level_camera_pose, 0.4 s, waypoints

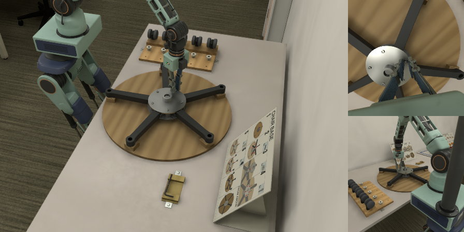R 21 1036 1239, -1 100 0, 72 0 69, 15. Base. Camera 1116, 1 70 71, 100 -1 0
R505759560499600500572500569015 B500500500

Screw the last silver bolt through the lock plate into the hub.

R505759560500600500491500600015
